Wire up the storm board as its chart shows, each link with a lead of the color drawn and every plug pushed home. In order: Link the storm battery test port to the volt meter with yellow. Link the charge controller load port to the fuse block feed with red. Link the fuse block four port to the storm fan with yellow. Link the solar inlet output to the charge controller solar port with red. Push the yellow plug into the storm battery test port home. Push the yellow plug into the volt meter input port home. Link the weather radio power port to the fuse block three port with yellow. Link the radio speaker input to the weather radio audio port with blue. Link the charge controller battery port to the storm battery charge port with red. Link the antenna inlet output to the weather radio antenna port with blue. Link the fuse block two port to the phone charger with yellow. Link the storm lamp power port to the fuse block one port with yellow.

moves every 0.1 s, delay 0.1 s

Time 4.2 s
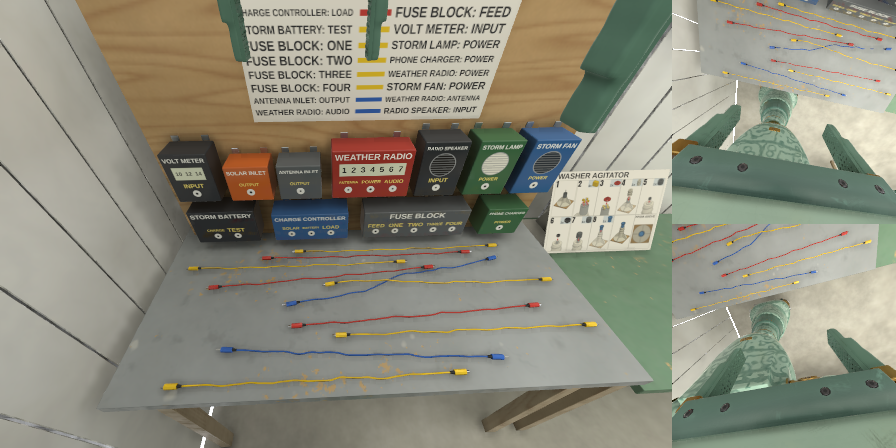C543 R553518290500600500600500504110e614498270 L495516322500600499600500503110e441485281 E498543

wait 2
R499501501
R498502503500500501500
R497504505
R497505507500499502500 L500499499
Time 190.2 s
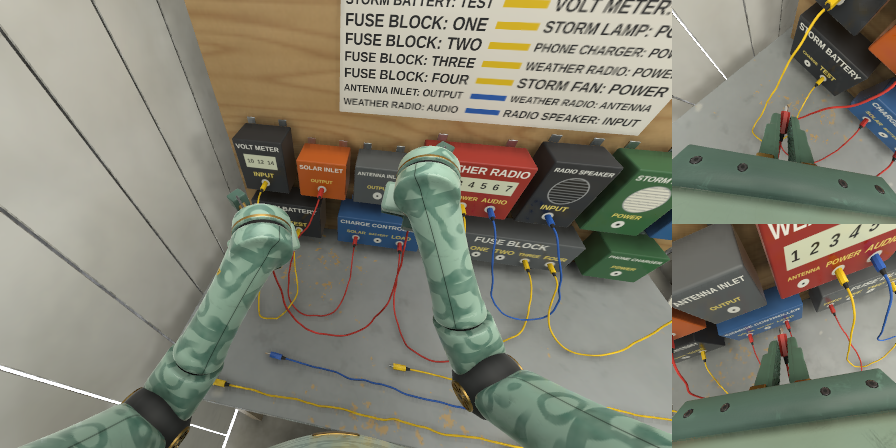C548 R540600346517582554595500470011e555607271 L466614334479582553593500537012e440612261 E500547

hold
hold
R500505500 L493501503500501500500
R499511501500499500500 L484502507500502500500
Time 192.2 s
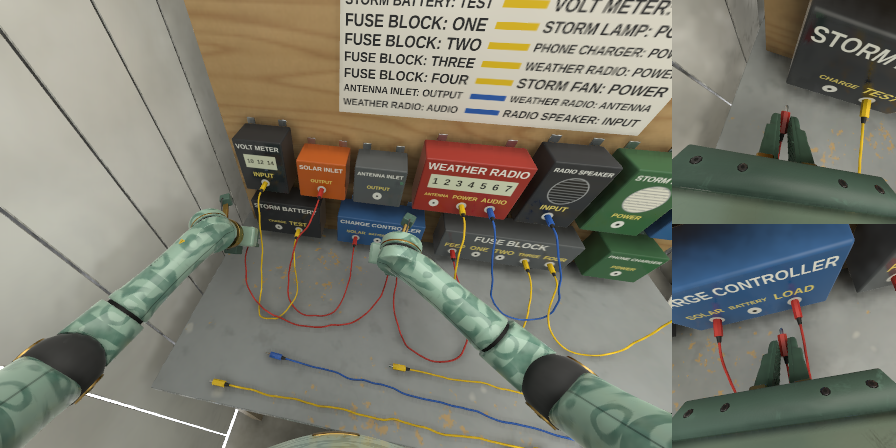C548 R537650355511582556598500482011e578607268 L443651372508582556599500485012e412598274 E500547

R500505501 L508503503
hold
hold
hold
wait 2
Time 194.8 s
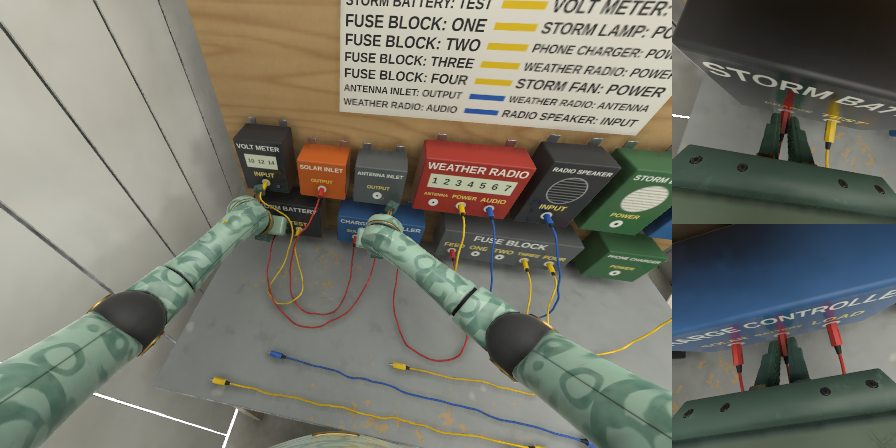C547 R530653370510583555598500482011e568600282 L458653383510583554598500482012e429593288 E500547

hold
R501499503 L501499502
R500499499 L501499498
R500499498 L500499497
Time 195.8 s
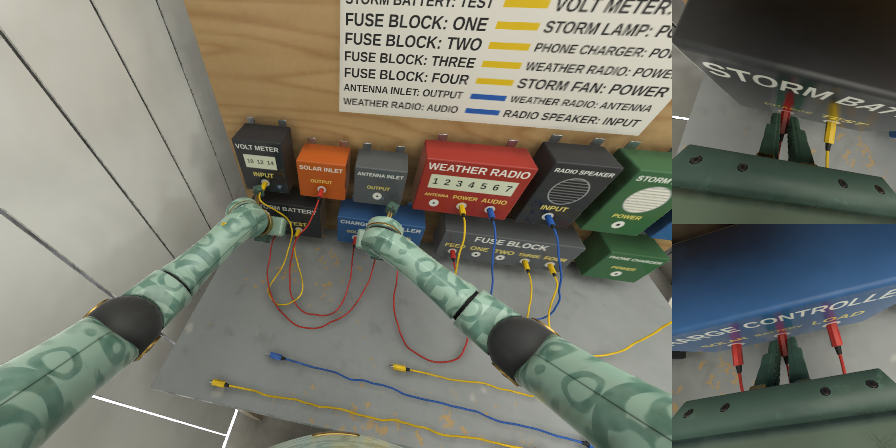C548 R530653368510582556598500482011e569601279 L458653382510582556598500482012e427595285 E500547

R499499497
hold
R499499497500500500500
hold
hold
R500499499500500500500 L500499499500500500500
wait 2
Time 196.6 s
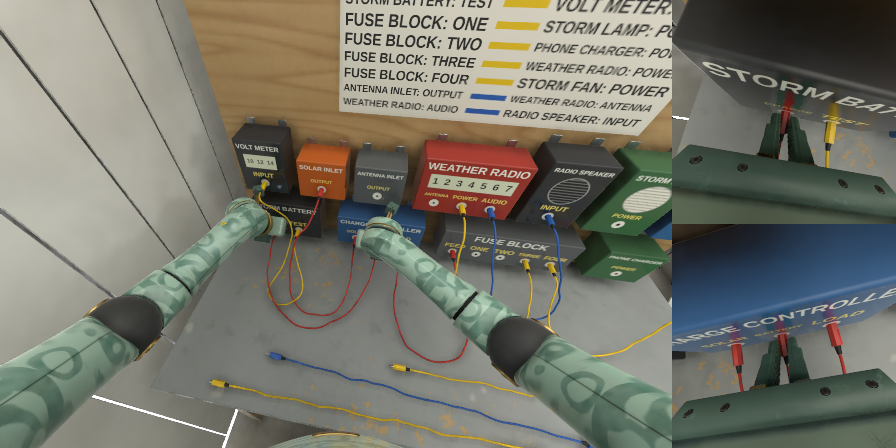C548 R530653369510582557598500482011e568601279 L458653382510582556598500482012e427595285 E500547

hold
R500499499500500500512 L500499499500500500512
hold
hold
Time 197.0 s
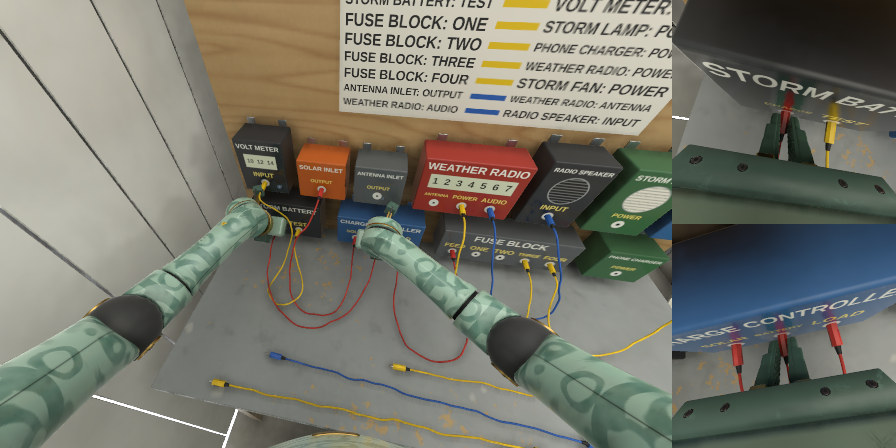C548 R530653369510582556598500482023e568601279 L458653382510582556598500482024e427595285 E500547

hold
R500498498 L500498498
R499496495 L499496496
R498492492 L498493494
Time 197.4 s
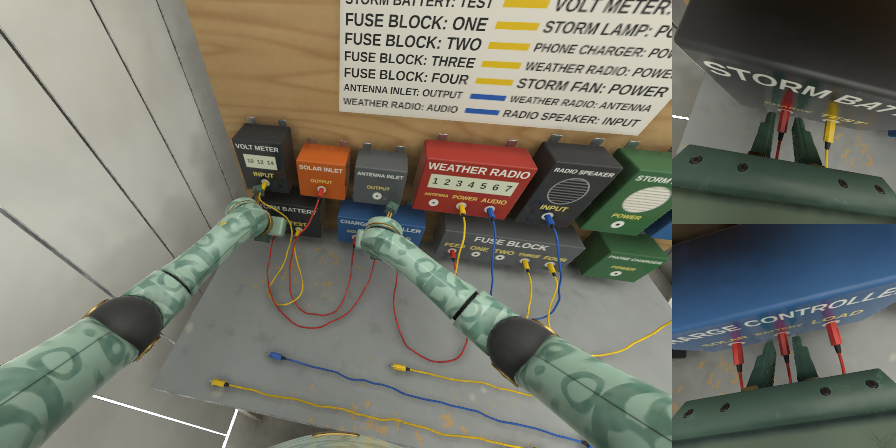C548 R530652368510582556598500482023e569601279 L458653381510582556598500482024e426595284 E500547

R497488487 L495490492
R496484481 L489488491
R495482474 L481489492
R496481467 L475491492
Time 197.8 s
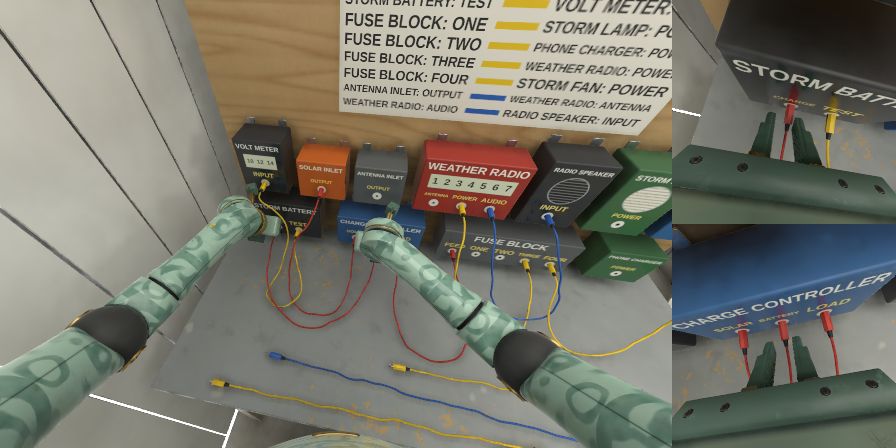C548 R528646360510582557598500482023e571605274 L453648378510582556598500482024e420596281 E500547

R497481460e507514476 L471491490500498499500
R499481456e507514473 L471489485500495500500
R502480453e506514469 L475485477500491500500
R504480451499499500500 L480481469501488500500
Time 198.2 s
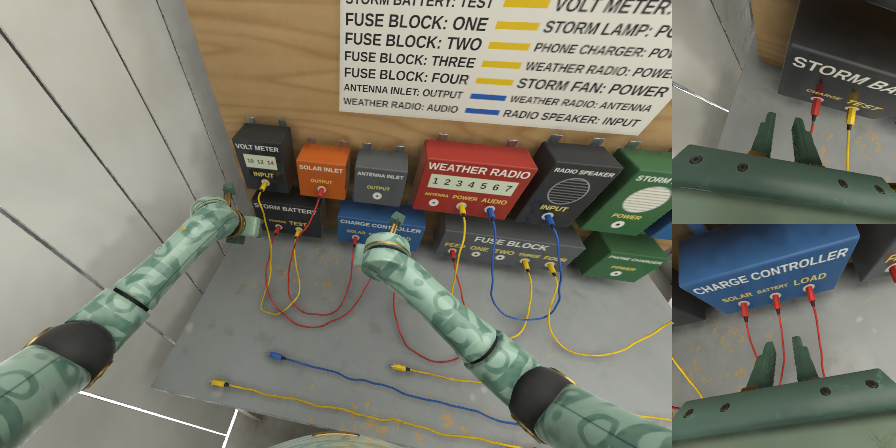C548 R528638342510582557598501483023e574611262 L442643372506582556599500489024e410598274 E500547

R505480450 L487478462501485500500
R506479451 L492476458500483500500
R507479451500500499500e497510464 L497476457500481500500
R508482453500501499500e497508465 L499476459500480500500
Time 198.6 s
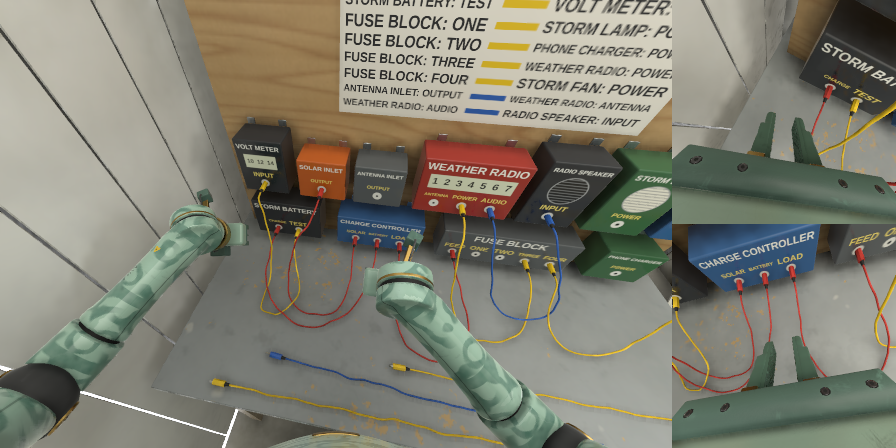C548 R531629321508582557599501484023e574616246 L438633354493582557599499513024e405602262 E500547

R512487458500504499500e496506465 L498474463499480500500
R516492465499507499500e497503467 L493472469499480500500
R522500474499511499500 L488470476500480500500
R527507482500515499500 L485473479500480501500e526511499
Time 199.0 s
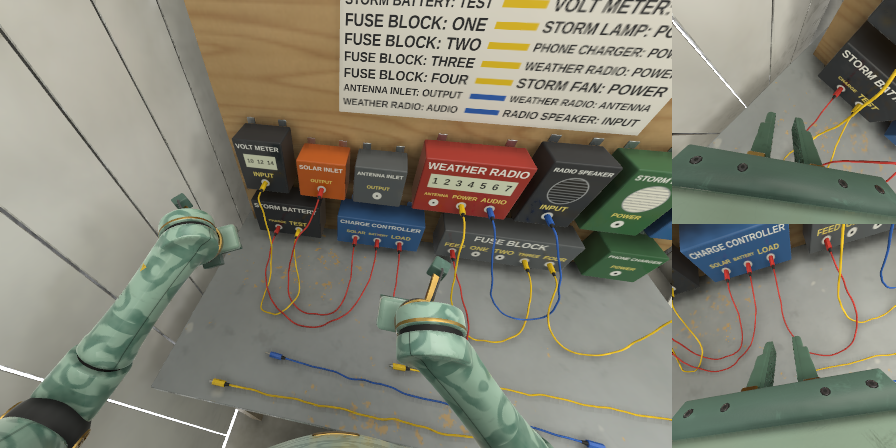C548 R538625306514582555597500475023e575618232 L434621341478582553592499540024e412608257 E500547

R531512487500518500500 L485481479499481501500e529512498
R533514490500519500500 L489492476499481501500e532514492
R534514491500519499500 L495505469499480500500e532515482
R533514491500519499500 L500516464499480500500e528514473
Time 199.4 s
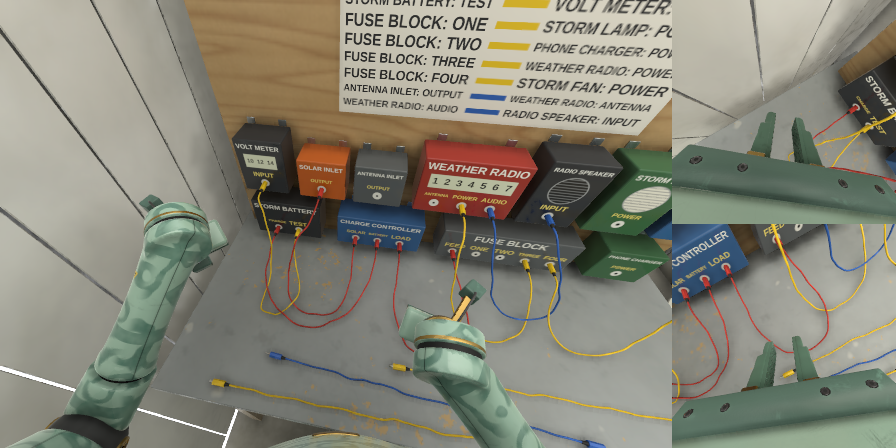C548 R550630301527582550588500453023e577617225 L430616332466582546579499561024e421612255 E500547

R533514491500519500500 L502522461500480501500e524512467
R533515491500519500500 L503525459500480501500e522510465
R533515491500519499500 L504525458499481500500e520508464
R533514491500518499500 L505525459499481500500e519505465
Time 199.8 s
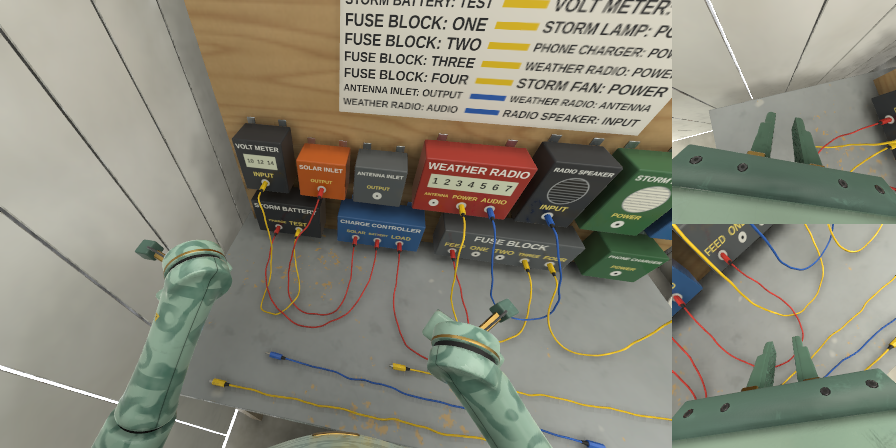C548 R566638297542582539569500427023e579616217 L430627313453582532556499583024e432618238 E500547

R533513491500518500500 L504525459500481500500e518502465
R533514490500519500500 L504525459500481501500e522501463
R533514491500519500500 L504525459500481501500
R533515491500519500500 L504525459499481500500
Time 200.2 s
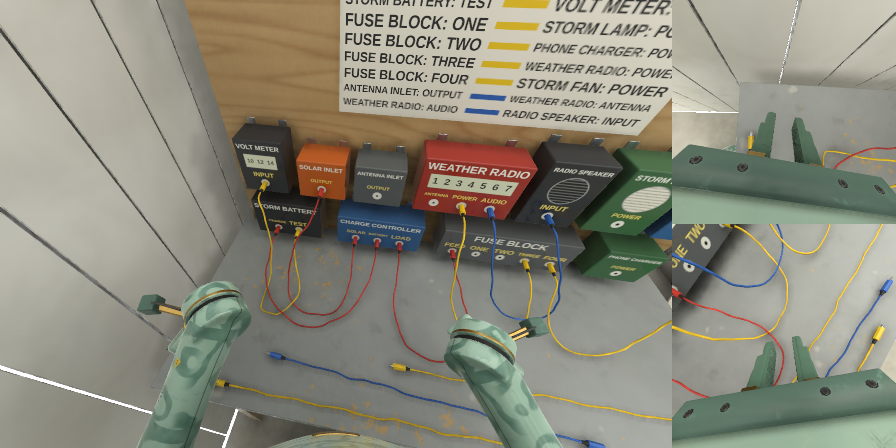C548 R580644293551582526546500411023e579615213 L432638296445582518530499595024e440618222 E500547

R533514491500519499500e498499498 L504525459499481500500
R531513491500518499500 L503524461500482500500
R528512492500516500500 L503520466500484500500
R522510494500513500500 L503517472500487500500
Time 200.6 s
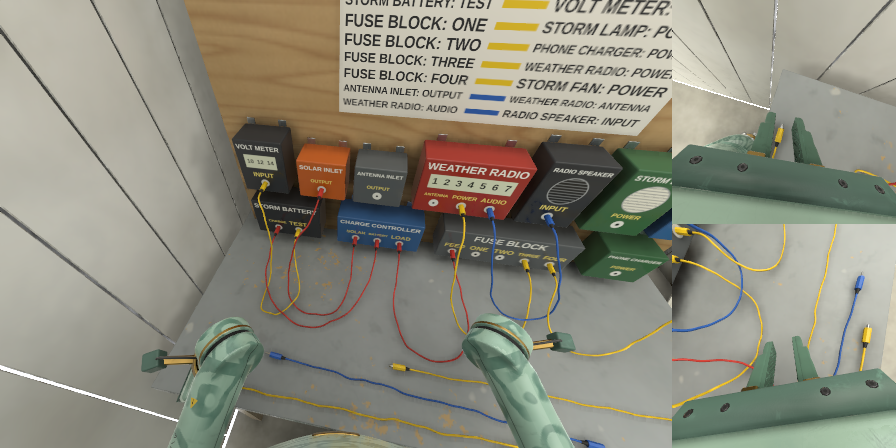C548 R594650289556582511521499402023e577615213 L433648279443582502504500600024e446616209 E500547

R515506496500509500500 L502512480500491500500e505497488
R509503498500505500500 L501507488499495500500e501498494
R504501499
L500500499500499500500
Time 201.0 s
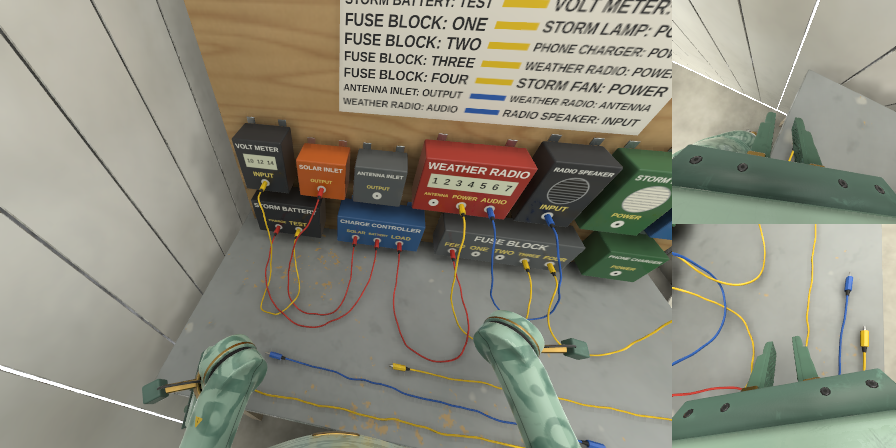C548 R598652288556582506512499401023e577615213 L434652273443582497495500600024e448614206 E500547

hold
hold
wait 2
R500500501
R500500502
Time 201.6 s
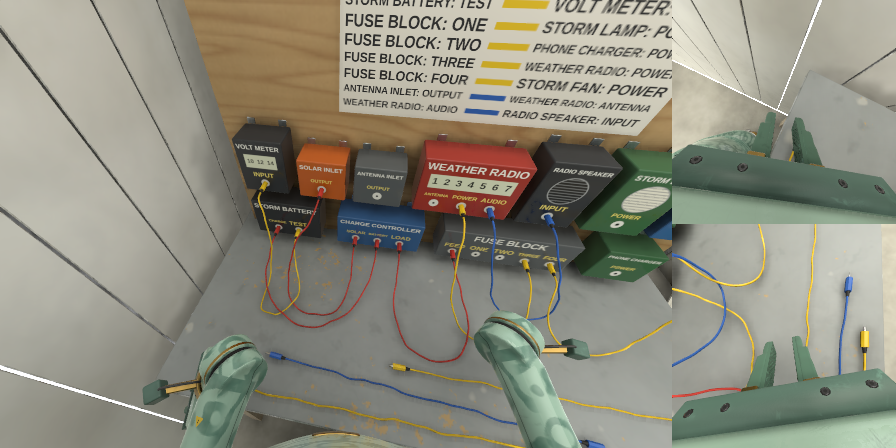C548 R598652288557582506512499401023e577615214 L434652273443582497494500600024e448614206 E500547

L500500501
hold
hold
hold
Le494501501
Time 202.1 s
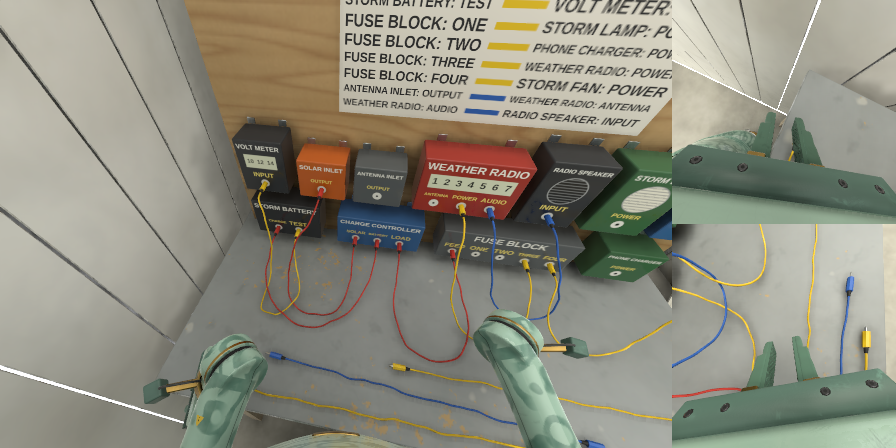C548 R598652289557582506512499401023e577615214 L434652274443582497494500600024e448614206 E500547

Le488502503
Le485503505
hold
hold
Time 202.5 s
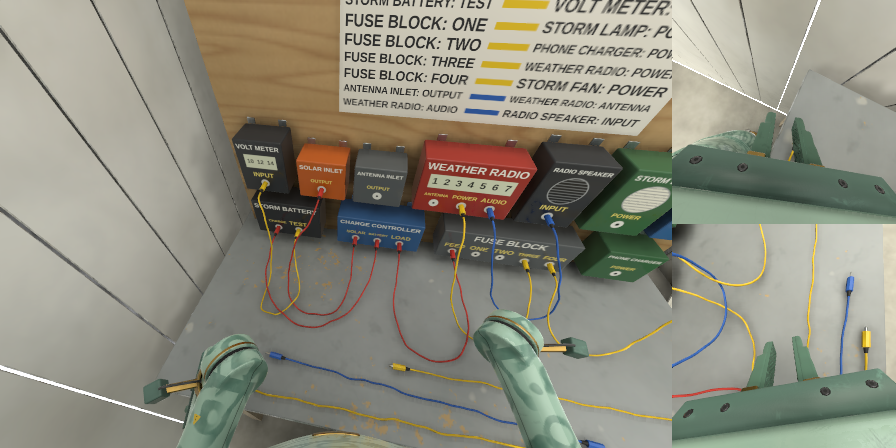C548 R598652289557582506512499401023e577616214 L434651274442582497494500600024e443615207 E500547

hold
B500500498
B501497489
B503493474
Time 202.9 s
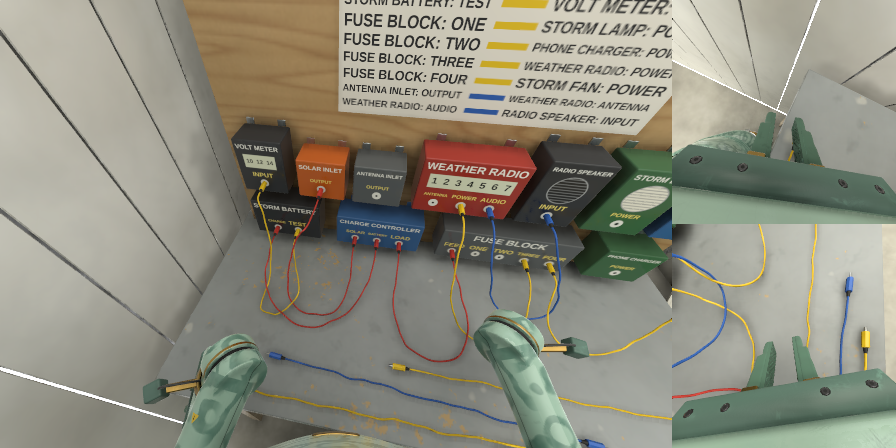C548 R598652289557582506512499401023e577616214 L434652274443582497494500600024e444615207 E500547

B504490458
B505487444
B506484436
B506483433
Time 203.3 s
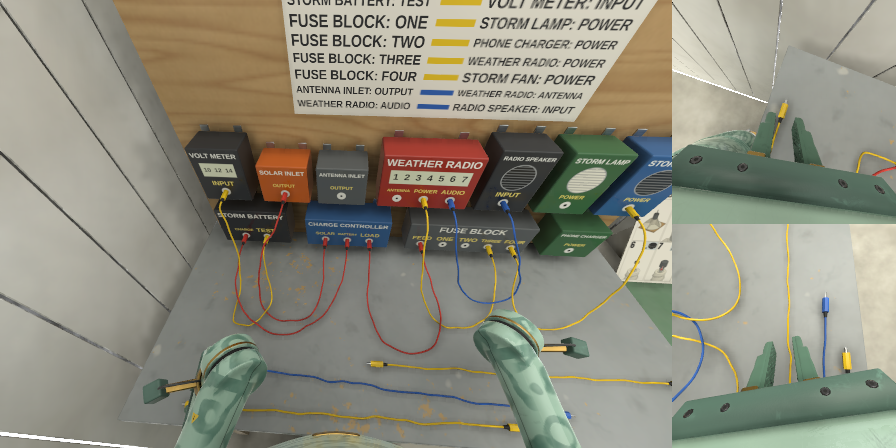C548 R598652289557582506512499401023e577615214 L434652274443582497494500600024e444615207 E500547

B506484436
B505486445
B504490458
B503494474
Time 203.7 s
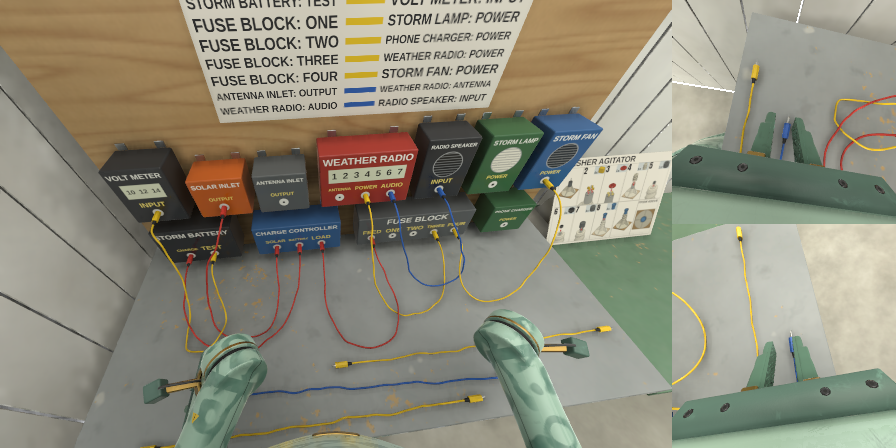C548 R598652289556582506512499401023e576615215 L434651274443582496494500600024e443615206 E500547

hold
hold
hold
hold
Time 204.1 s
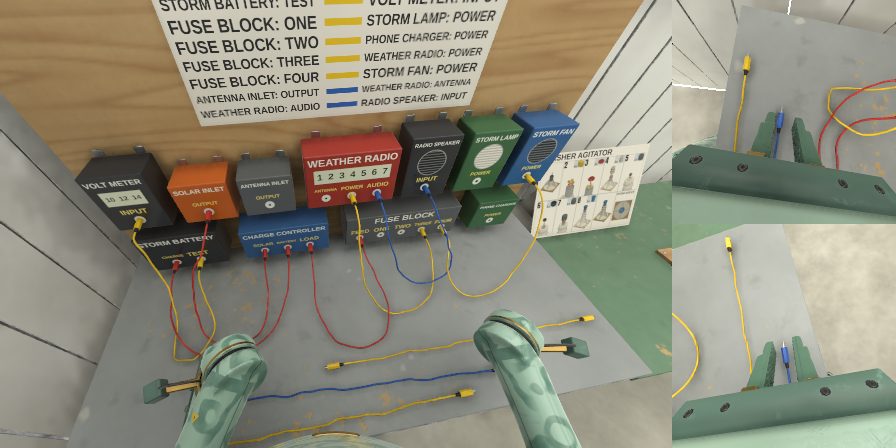C548 R598652289557582506512499401023e577615214 L434652274443582497494500600024e443615207 E500547

hold
R499505500 L499506500
R497512501500501500500 L497513500500499500500
R495521502 L495521500500498500500e499500499
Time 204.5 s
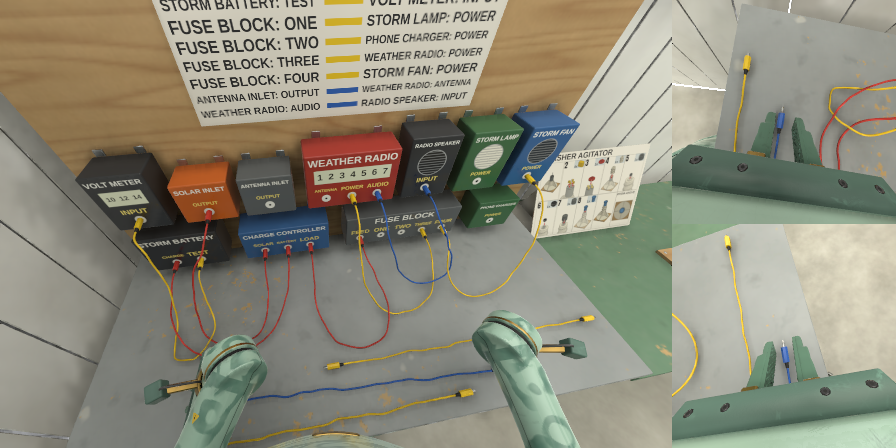C548 R598655289557582506511499401023e577616214 L433654274443582496494500600024e442615208 E500547

R494527502501501500500 L495527500500497500500e503500499
R496527501501501500500 L496527499e502500499
R497523501 L498523499e501500499
R498517501500500500500 L499517500e502499499
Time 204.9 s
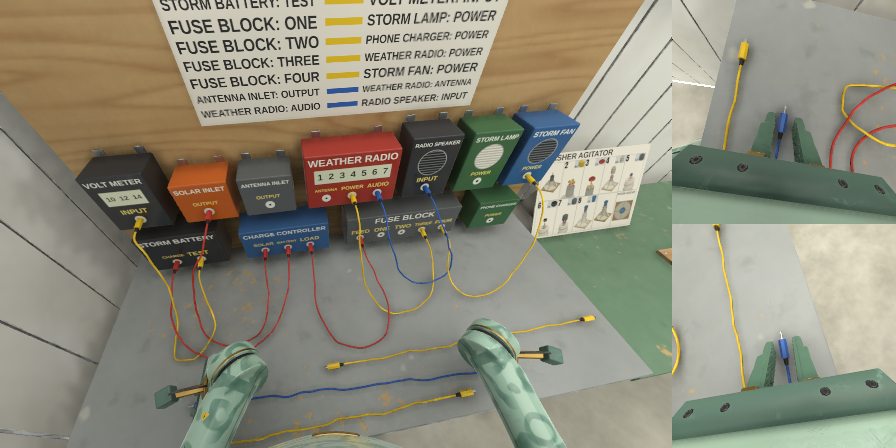C548 R596666290557582506510500400023e578615215 L432665273442582494491500600024e443615207 E500547

R500512500 L499512500e502499500
R500507500 L500507500e503500499
R500504500 L500504500e503500499
hold
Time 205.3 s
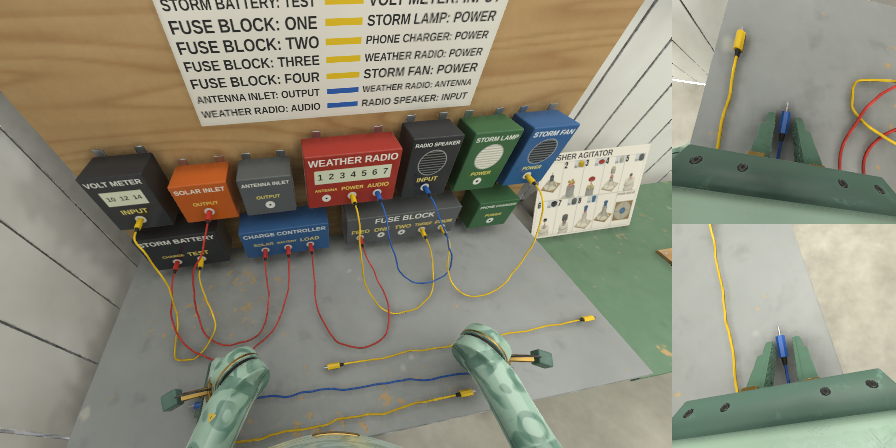C548 R596669290557582506510500401023e579615216 L431669274443582495491500600024e444615207 E500547

hold
hold
R500501500500500500476 L500501500500500500476
hold
hold
